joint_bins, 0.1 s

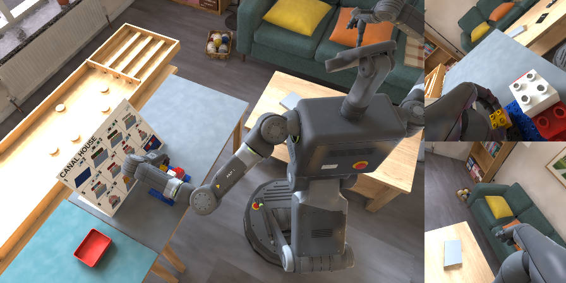R joints 99 46 -61 114 -107 103 -119, 451 -182 408, 0 0 -100, 100 0 0, 96, tips 15 -12 123, 21 106 124, 4 106 125, -13 107 122, -28 104 102. L joints -46 42 71 76 95 -93 -88, 80 653 70, 1 0 -100, -85 53 -1, 25, tips 15 -28 124, 24 -68 125, 6 -68 125, -10 -43 56, -22 -42 51. Torso joints 299. Base. Camera -509 416 1207, 53 1 -85, -5 -100 -4

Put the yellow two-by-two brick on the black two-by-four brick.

128 128 128 128 128 128 128 255 128 128 128 128 128 128 128 128 128 128 128 128 128 128 128 129 128 127 127 128 129 127 27 128 128 128 128 128 128 128 128 128 128 128 128 128 128 128 128 128 128 128
